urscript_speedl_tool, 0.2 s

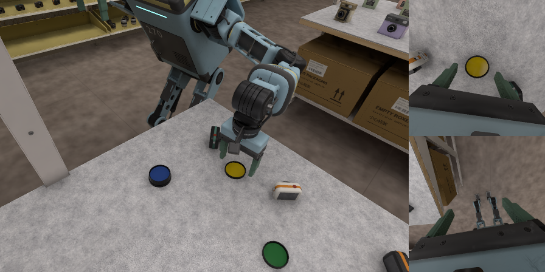R -327 269 815, 0 100 0, -78 0 62, 110. L 124 515 440, 0 100 -1, -78 0 62, 84. Camera 551, 4 69 72, 100 -6 0

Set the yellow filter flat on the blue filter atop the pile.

speedl(in_tool([0.000, 0.000, 0.000, 0.00, 0.00, 0.00]), a=5) # right
rq_move(0) # right
speedl(in_tool([-0.004, 0.001, 0.005, 0.00, 0.00, 0.00]), a=5) # left
rq_move(61) # left
